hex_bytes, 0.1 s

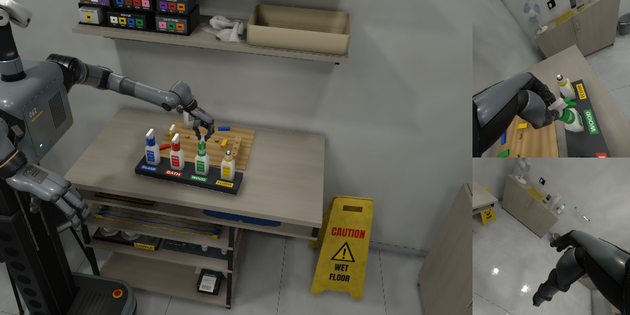R -368 661 647, 0 100 0, 99 0 -16, 96, tips 17 -13 122, 29 106 123, 6 107 125, -18 107 121. L -104 1002 1448, -6 99 -12, -100 -6 -7, 8, tips 17 -33 123, 24 -57 125, 6 -58 124, -14 -42 56. Base. Camera 2051, 2 61 79, 100 -4 0

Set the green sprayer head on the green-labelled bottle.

80080080080080080000080080080080080080080080080080080080081580B8147FC7B07FBFFF800800800800800800800800800800800800800800800
